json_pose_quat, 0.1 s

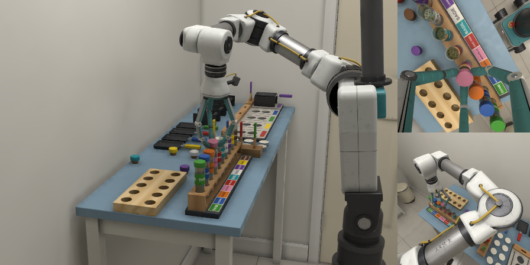R 430 -59 1006, 5 -11 -99, -44 89 -12, 24, tips 0 -17 197, 16 10 199, -17 10 199. Base. Camera 96 1334 1467, 25 -92 -29, -97 -26 0
{"arm": {"position": [0.430, -0.059, 1.006], "rotation": [0.013, -0.225, 0.973, -0.058], "gripper": 0.024, "thumb": [0.000, -0.017, 0.197], "index": [0.016, 0.010, 0.199], "middle": [-0.017, 0.010, 0.199]}, "base": [0.000, 0.000, 0.000]}

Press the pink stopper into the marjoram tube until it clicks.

{"arm": {"position": [0.431, -0.061, 0.996], "rotation": [0.008, -0.225, 0.974, -0.031], "gripper": 0.050, "thumb": [0.000, 0.018, 0.182], "index": [-0.032, -0.017, 0.169], "middle": [0.032, -0.019, 0.168]}}
